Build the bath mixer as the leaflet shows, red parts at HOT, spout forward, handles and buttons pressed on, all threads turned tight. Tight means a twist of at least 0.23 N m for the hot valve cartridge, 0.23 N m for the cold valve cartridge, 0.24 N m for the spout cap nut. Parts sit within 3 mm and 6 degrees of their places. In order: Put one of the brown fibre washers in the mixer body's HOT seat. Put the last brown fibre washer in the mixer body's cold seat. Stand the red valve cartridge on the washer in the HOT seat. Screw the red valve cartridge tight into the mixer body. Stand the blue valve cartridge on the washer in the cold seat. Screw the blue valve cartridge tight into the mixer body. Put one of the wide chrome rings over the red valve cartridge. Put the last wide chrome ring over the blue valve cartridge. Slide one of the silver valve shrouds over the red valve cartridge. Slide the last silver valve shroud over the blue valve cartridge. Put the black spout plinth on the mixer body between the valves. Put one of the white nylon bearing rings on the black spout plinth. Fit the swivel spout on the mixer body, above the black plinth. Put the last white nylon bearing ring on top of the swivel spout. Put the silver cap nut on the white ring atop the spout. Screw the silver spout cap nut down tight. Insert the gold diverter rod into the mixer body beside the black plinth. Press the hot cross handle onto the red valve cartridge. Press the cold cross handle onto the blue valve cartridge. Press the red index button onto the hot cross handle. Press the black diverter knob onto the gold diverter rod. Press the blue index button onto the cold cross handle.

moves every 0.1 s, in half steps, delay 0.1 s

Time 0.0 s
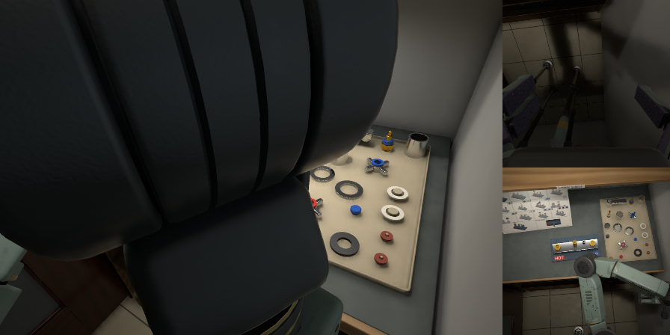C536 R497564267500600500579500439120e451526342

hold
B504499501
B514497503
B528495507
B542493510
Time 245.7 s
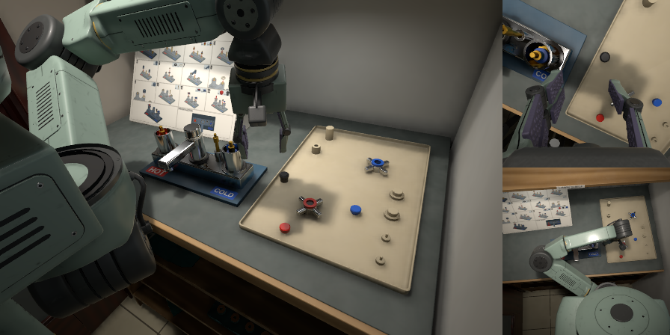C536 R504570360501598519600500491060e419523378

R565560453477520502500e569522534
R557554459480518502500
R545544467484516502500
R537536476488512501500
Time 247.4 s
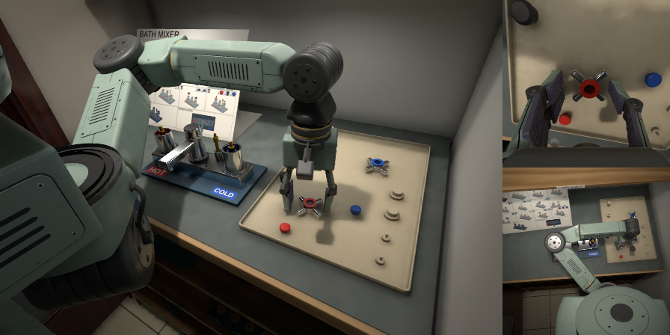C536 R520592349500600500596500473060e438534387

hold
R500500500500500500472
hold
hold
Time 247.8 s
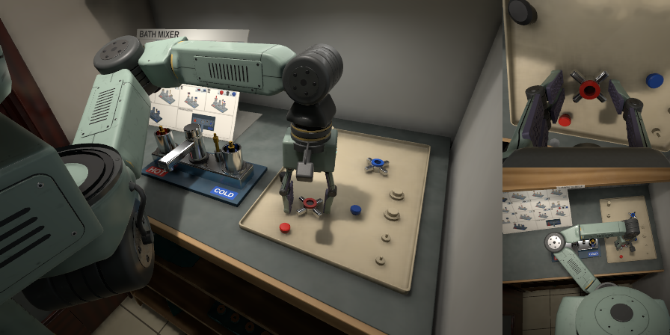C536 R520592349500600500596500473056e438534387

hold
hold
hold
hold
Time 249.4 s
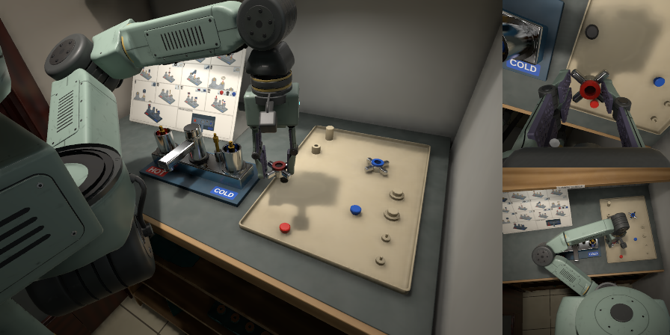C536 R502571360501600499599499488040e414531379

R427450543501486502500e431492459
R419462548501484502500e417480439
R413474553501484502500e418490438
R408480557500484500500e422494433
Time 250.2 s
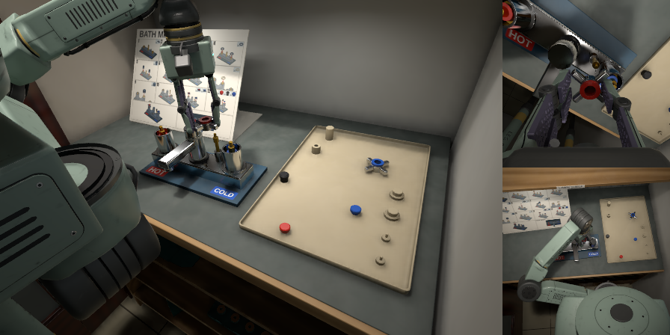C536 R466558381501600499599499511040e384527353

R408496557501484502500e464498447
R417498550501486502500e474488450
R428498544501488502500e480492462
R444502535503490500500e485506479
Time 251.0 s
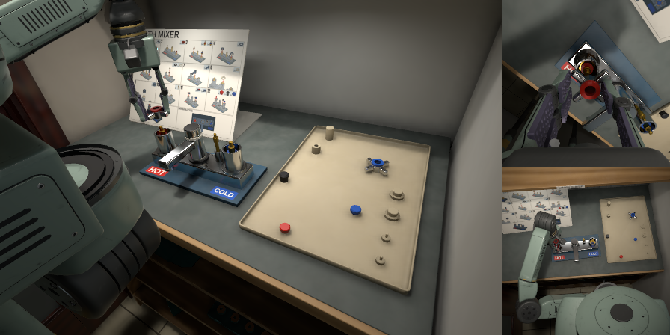C536 R439560398501600499596500528040e375529341

R500506500
hold
hold
R500508500
R501516502499502498500
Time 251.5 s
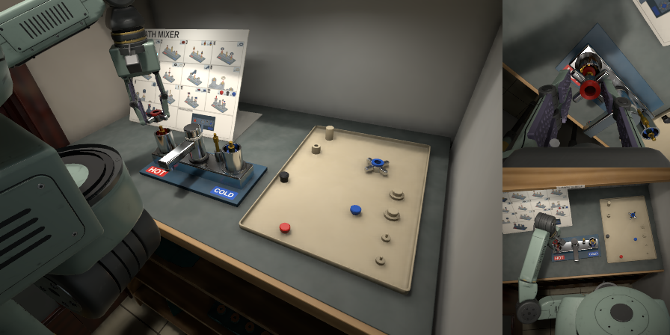C536 R439561398500600500596500528040e375530341

R500518500
R500514500500502500500
R500508500
R500508500
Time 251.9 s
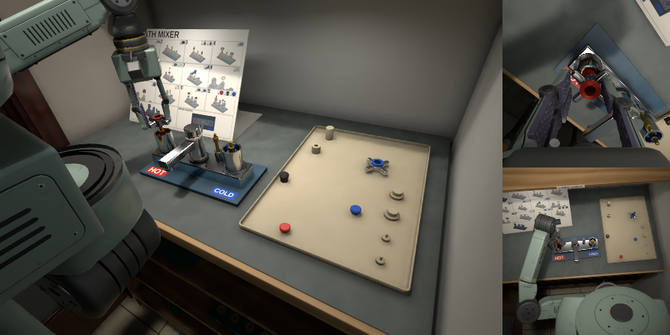C536 R439565398500600500596500527040e374532341

R500512500
R500516500
R500512500
R500508500
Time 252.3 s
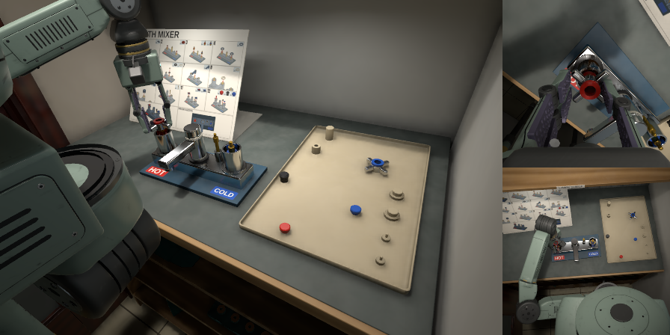C536 R439568398500600500596500527040e374533341

hold
hold
R500506500
R500510500
R500514500
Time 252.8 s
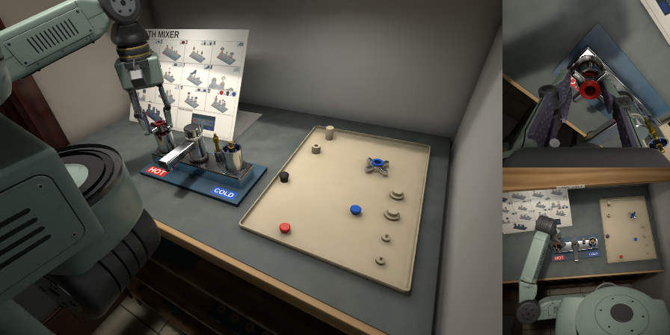C536 R439568398500600500596499527040e373533341

R500520500
R500524500
R500528500
R500530500
R501532502
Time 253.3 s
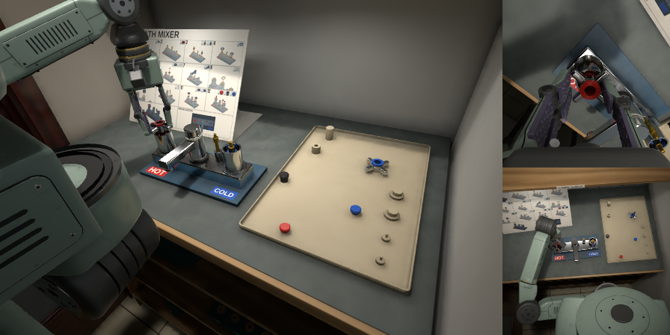C536 R439568398501600501596499527040e373534341

hold
hold
R501526502
R501518502
R501508502
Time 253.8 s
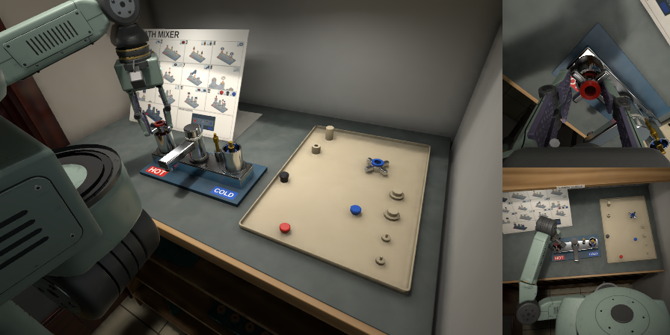C536 R439569398500600501596499527040e373534341

R500500500
R500496500
R501494502
hold
hold
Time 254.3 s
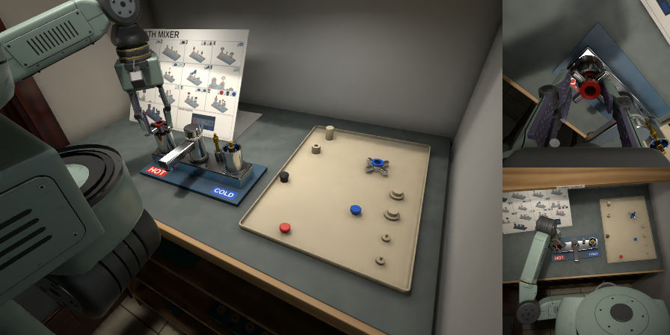C536 R439568398500600500596500527040e373534341

R501494502498500501518
hold
hold
R500500500
hold
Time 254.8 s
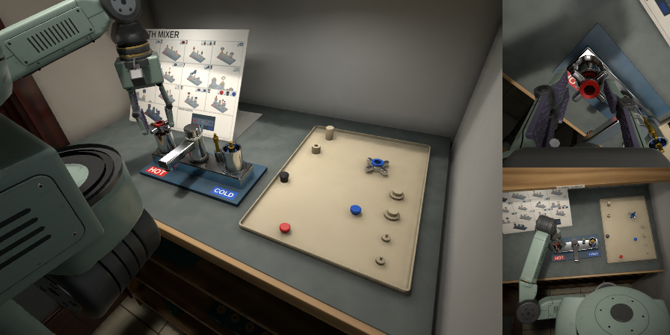C536 R439568398500600500596500527055e374533342

hold
R500492500
R500478500
R502462499502498499500e508476497
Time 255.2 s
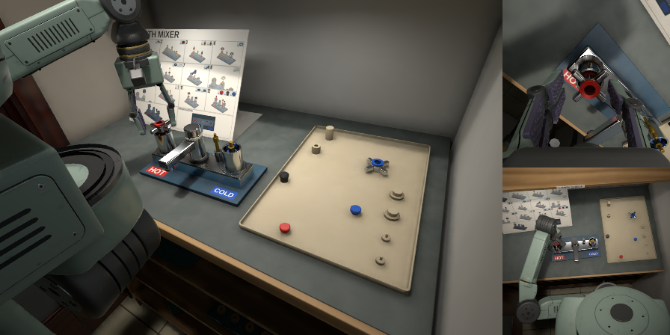C536 R439567398500600500596500527058e374532342

R504450499500496500500e510468497
R515454497500494500500e515468504
R529468496500492500500e519472509
R550482491500488500500e523484525
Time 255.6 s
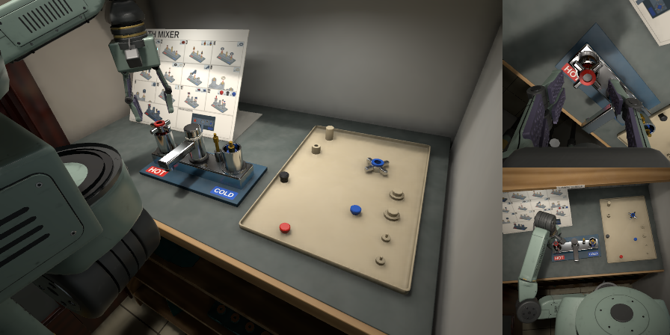C536 R441557398500600500595500530058e377526342

R572488487500486500500e529490541
R592492483500484500500e540492555
R602496484500482500500e549500568
R606498483499482498500e558504574
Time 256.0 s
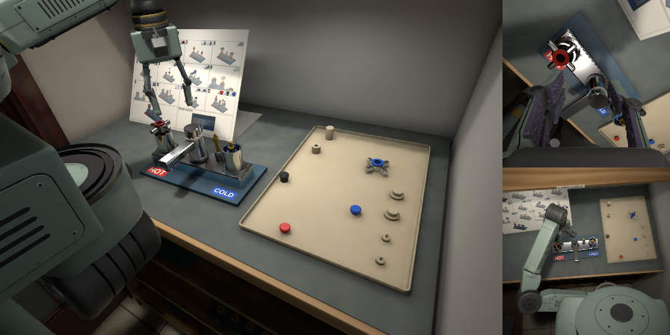C536 R457555395500600500591500541058e386524353

R605500481499482498500e561496564
R593508482500484500500e557494552
R581520486502486499500
R573536489500486497500
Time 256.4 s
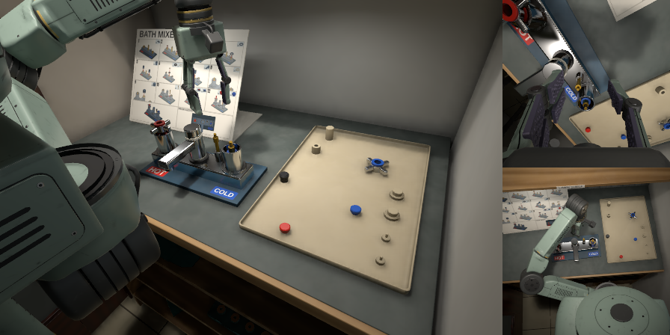C536 R478556391500600500586500552058e398523365

R577552487499484498500
R581564486500482500500
R584568486502480499500e559526551
R586566485500480497500e566534554
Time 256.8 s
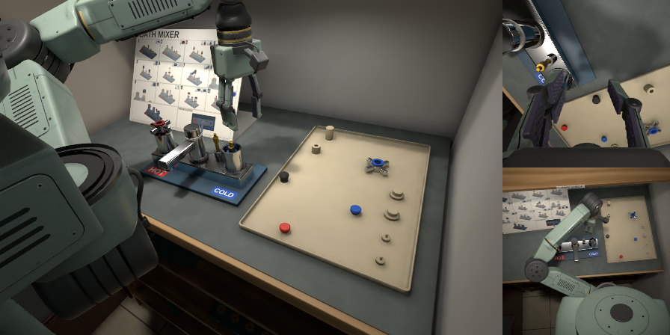C536 R495567388499600500578501562058e410523374

R590562485500482497500
R593548485502482499500e582520542
R599534483502482499500e593530544
R606528483499482498500
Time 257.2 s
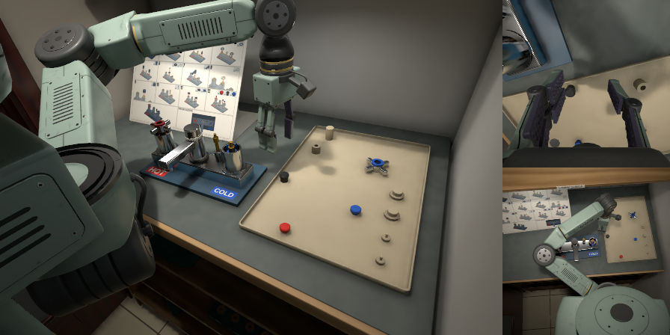C536 R514579385500600500569500572058e428529383

R610520482499480498500
R610512482502480499500
R608508482502482499500
R606504483502482499500
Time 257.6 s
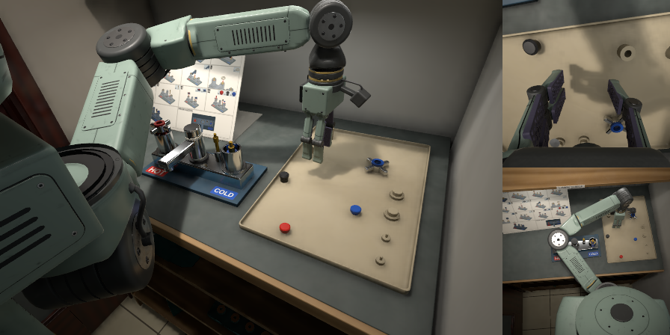C536 R538583380500600500558500582058e451528386

R597500484502484499500
R581496486500486497500
R566496489500488497500
R547502493500490497500
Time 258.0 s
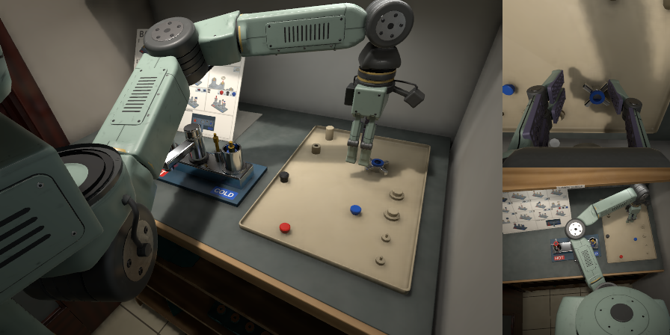C536 R557583377500600500548501588058e469528384

R529512496502492499500
R514514499502494499500
hold
hold
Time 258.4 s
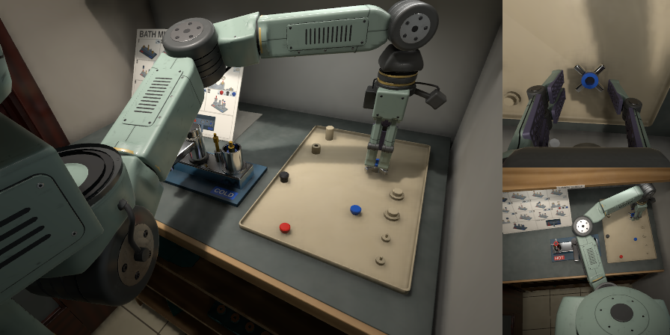C536 R563585376500600500543500590058e473529383

hold
R500500500
R500502500
R500510500500498500500
R500522500500496500500
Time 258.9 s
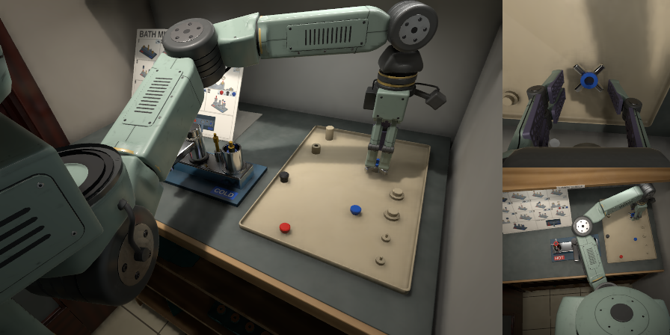C536 R563585376500600501543499590058e473529383

R500530500
R500534500
R500526500
R500514500
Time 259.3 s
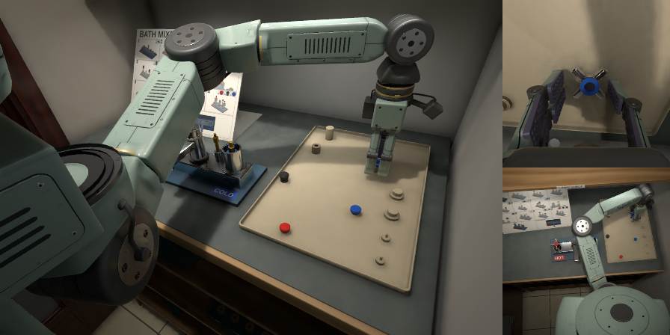C536 R563592376500600501542499591058e473532384

hold
hold
R500500500500500500474
hold
hold
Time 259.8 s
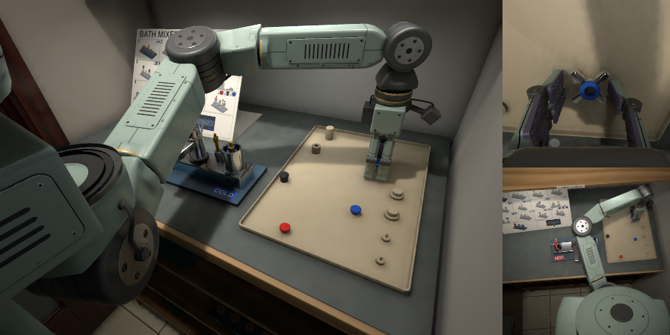C536 R563593376500600501542499591057e473532384

hold
hold
hold
hold
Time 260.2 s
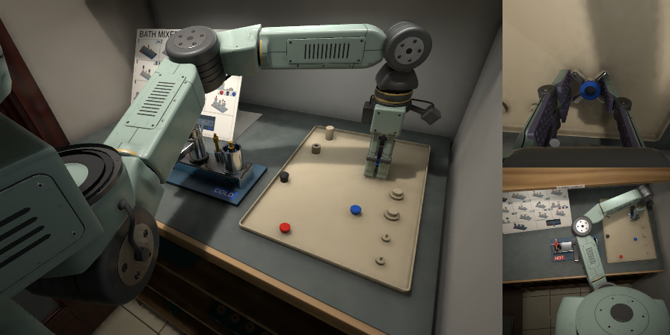C536 R563593376500600501542499591041e473532384

hold
hold
hold
hold
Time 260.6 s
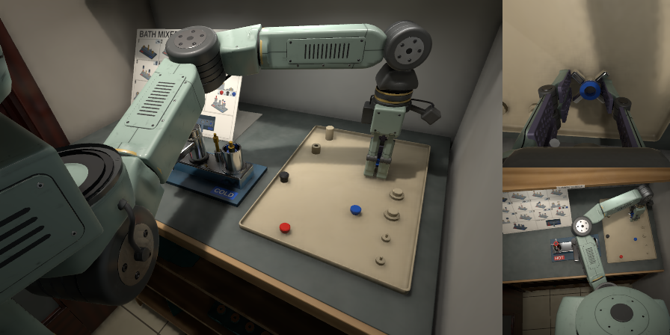C536 R563593376500600501542499591040e473532384

hold
R496486501500496500500
R487470499500492500500
R466462497500488500500e468486503
R443464496500484500500e448504513
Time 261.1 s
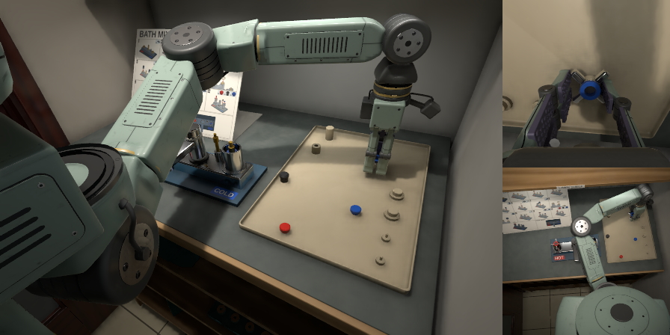C536 R560588376500600501537499593040e469530384

R417470498500480500500e423502513
R400474498498478501500
R392472497498476501500
R388468495498474501500
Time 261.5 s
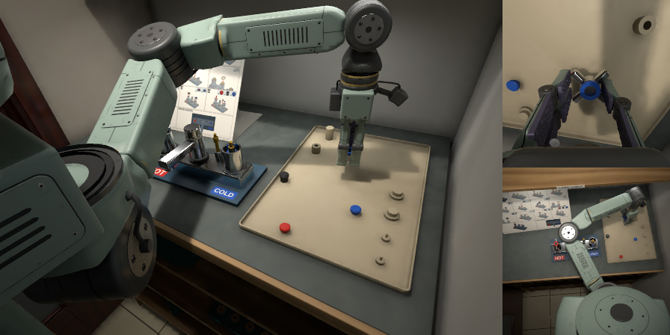C536 R540581375501600501522499598040e450528386

R395458494498474501500
R400446495498474501500
R403436496500474503500
R403434496500474503500
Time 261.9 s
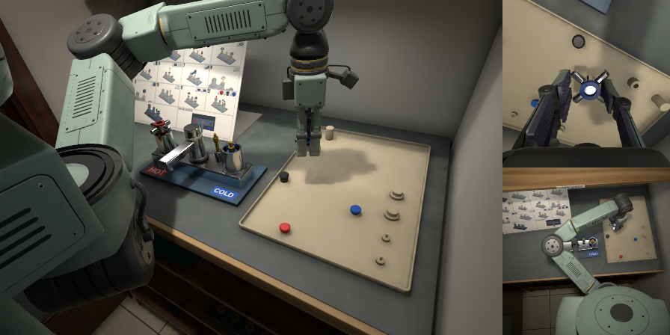C536 R518571374501600501503499600040e428523380

R399442496498474501500
R396450496498474501500
R402460497498476501500
R413470496500478503500
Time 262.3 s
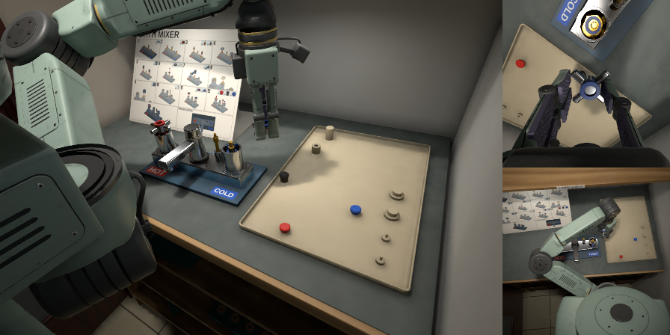C536 R497560374501600501484499599040e408520371

R430486496498482504500
R444500498498484501500
R464516498498490501500
R482520498498494501500
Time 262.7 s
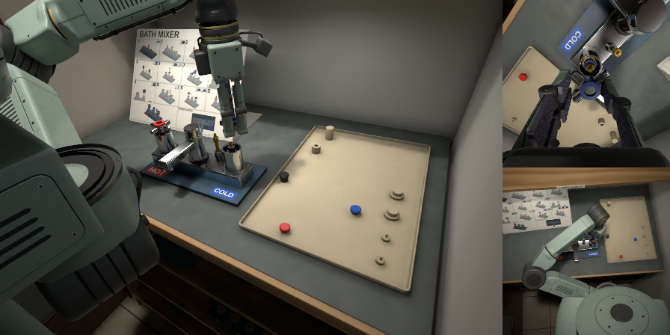C536 R485559373501600501473500596040e398522364

R494514499500496500500
R498506501500498500500
hold
hold
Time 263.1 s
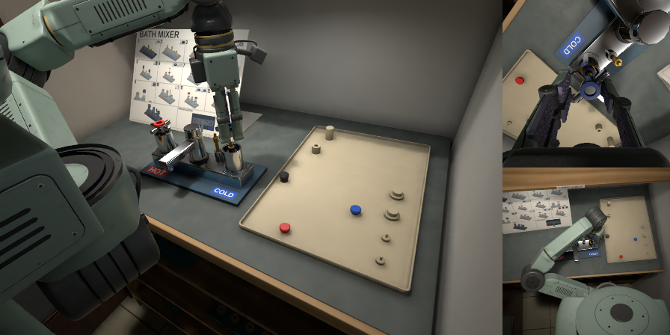C536 R484562373500600500471500596040e397523364

R503508500500498500500
R503516500500496500500
R500516500
R500512500
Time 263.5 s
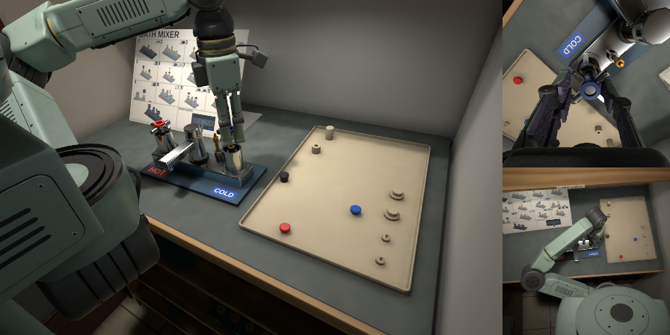C536 R484564373500600500470500595040e397524364

R500508500
R500508500
R500512500
R500516500
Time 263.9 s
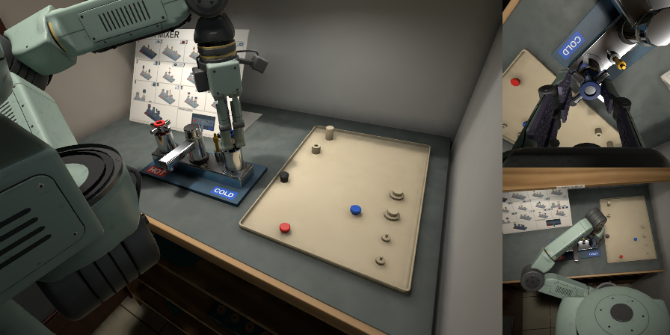C536 R484566373500600500470500595040e396525365

R500514500
R500508500
hold
hold
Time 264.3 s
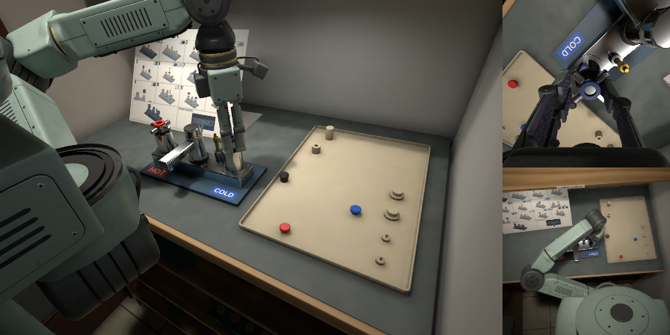C536 R484568373500600500470500595040e396525365

R500506500
R500510500
R500514500
R500520500
R500524500
